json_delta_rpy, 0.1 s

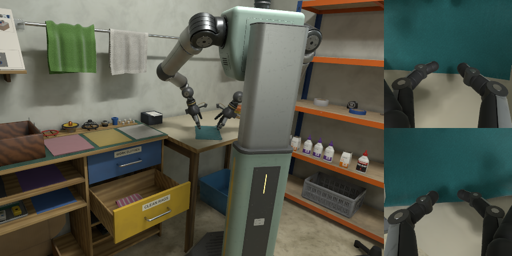R 547 -31 813, 16 44 -88, 98 -21 7, 28, tips 0 -24 145, 23 102 129, 0 22 146, -23 102 129. L 572 98 814, -2 -37 -93, -98 20 -6, 28, tips 0 24 145, 23 -103 129, 0 -22 147, -23 -103 129. Base. Camera -1007 502 1286, 93 -21 -29, -20 -98 6

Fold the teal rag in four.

{"right": {"position": {"x": 3.3, "y": 0.0, "z": -6.2}, "rotation": {"roll": 0.1, "pitch": 0.9, "yaw": 0.0}}, "left": {"position": {"x": 3.4, "y": -0.9, "z": -5.5}, "rotation": {"roll": 0.1, "pitch": 0.8, "yaw": -0.1}}}
